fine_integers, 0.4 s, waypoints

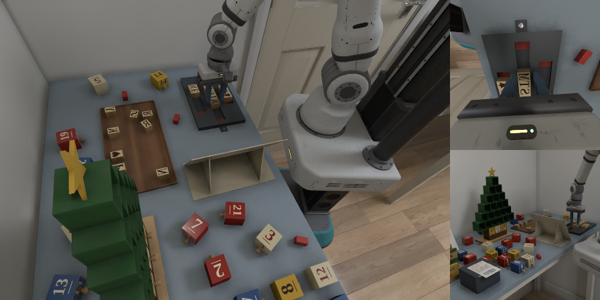R 409 -66 51, 0 0 -100, 95 33 0, 36. Base. Camera 463 564 601, -11 -60 -79, -99 4 11
40870,-6563,5085,18220,25562,26,3577,0,0,0

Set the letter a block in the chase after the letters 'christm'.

44897,-1335,7557,10284,29649,28,3577,1,-3,0
